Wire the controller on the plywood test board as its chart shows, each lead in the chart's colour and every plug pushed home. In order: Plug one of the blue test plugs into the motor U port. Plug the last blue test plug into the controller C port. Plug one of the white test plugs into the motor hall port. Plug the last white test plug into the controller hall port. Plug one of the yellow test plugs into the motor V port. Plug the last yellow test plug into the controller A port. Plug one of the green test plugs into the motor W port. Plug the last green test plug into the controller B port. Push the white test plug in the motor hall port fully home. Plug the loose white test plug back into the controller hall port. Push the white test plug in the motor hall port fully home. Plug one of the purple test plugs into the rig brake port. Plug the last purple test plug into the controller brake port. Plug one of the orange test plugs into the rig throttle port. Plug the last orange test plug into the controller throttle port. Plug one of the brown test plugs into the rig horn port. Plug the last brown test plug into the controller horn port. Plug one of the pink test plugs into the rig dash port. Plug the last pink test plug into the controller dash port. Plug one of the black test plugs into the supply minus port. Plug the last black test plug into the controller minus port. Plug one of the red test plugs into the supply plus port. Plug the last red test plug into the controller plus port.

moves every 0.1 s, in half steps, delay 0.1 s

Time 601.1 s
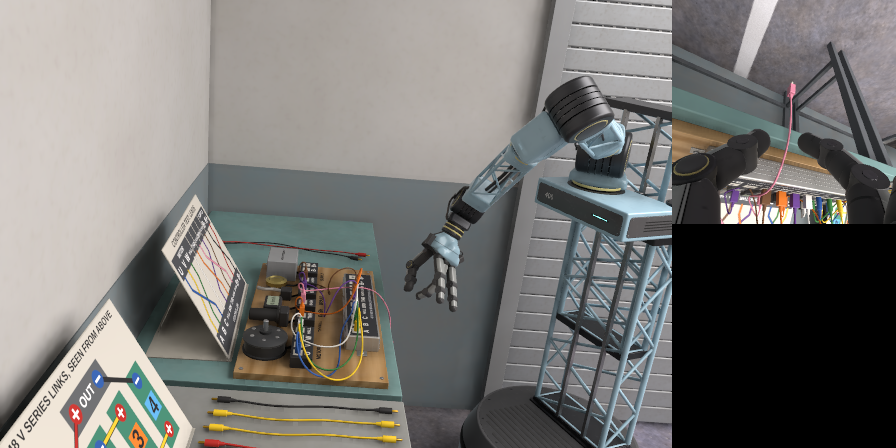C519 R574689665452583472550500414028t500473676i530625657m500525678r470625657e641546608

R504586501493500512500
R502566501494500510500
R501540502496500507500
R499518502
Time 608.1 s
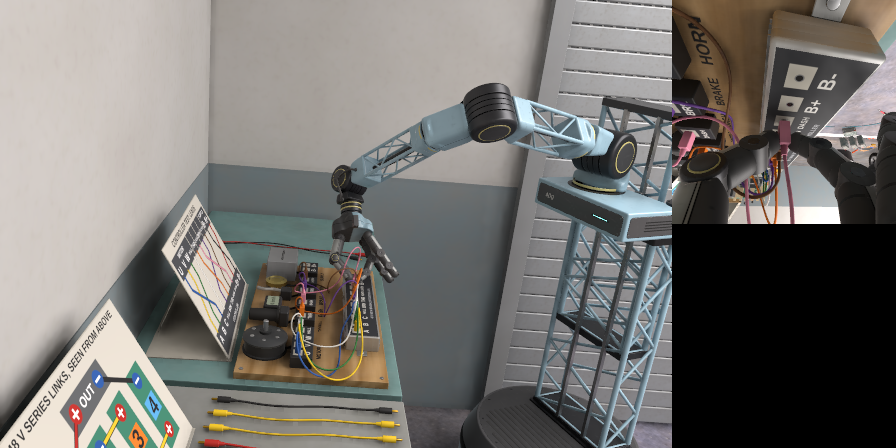C519 R529676657511579439599497514005t500485675i530605672m500513678r470606672e600557643

R502520501
hold
hold
R502510501
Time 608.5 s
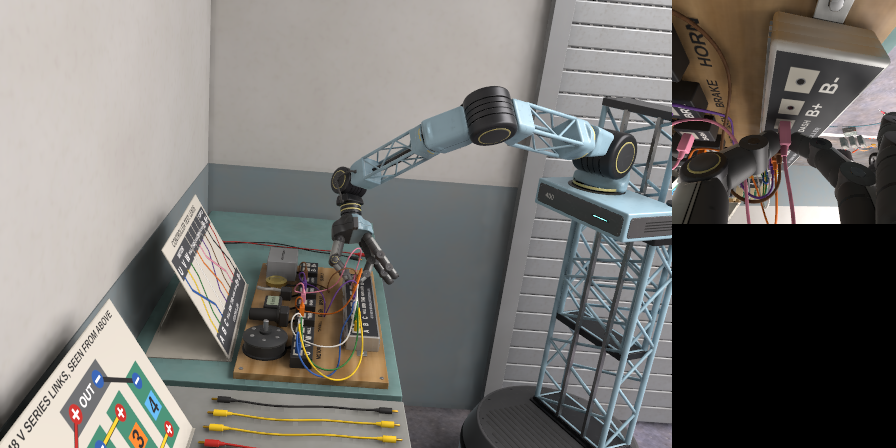C519 R529677657510579439599497514005t500485675i530605672m500513677r470606672e600558643

R502500501
R501496502
R501492502
hold
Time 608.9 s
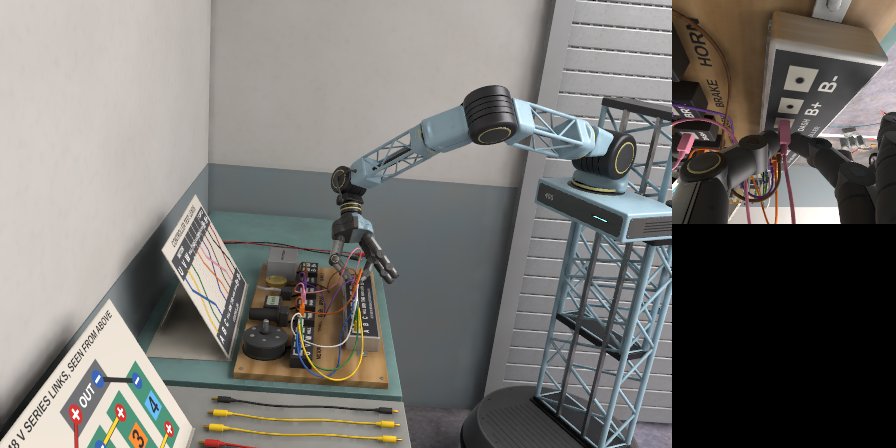C519 R529676657511579440599497513005t500485675i530605672m500513678r470606672e601558643

hold
R500500500
R500508500
R501514502
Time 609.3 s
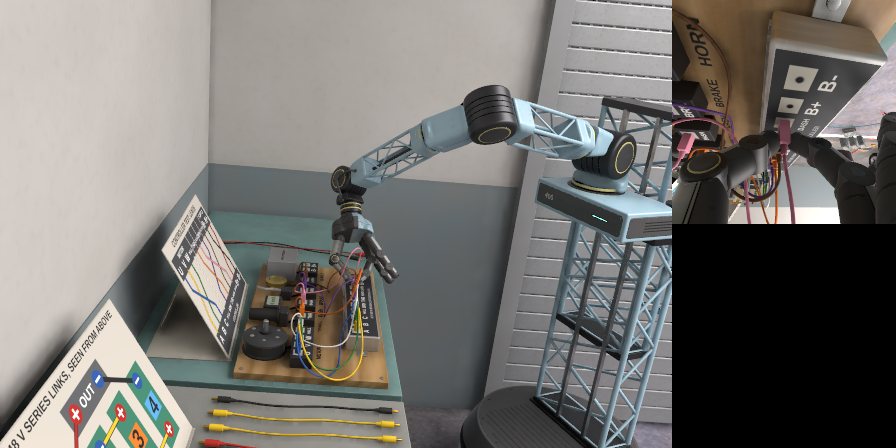C519 R529676657511579440599497513005t500485675i530605672m500513678r470606672e601558643

R501518502
hold
hold
R502510499t500517493i500502499m500473487r500502499
R502506499t500506498i500501500m500490497r500501500
